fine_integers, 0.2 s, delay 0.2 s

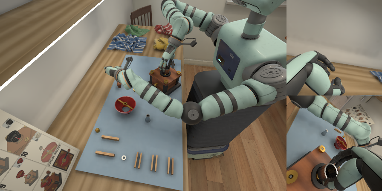R 423 -15 142, 0 -4 -100, 77 64 -2, 32, tips 12 16 104, 20 61 105, 5 60 105. L 695 -58 131, -9 -90 -43, -99 10 0, 10, tips 14 -23 90, 15 -55 92, 5 -36 63. Camera 598 555 594, -6 -65 -76, -100 9 0
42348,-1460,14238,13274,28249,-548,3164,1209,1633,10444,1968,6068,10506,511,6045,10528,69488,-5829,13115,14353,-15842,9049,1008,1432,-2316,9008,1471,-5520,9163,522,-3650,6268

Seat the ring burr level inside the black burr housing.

42390,-1466,13854,13289,28250,-544,1664,1298,3314,10059,1873,5295,10342,535,5209,10289,69509,-5823,13100,14361,-15848,9043,964,1428,-2374,9029,1468,-5525,9167,517,-3656,6285
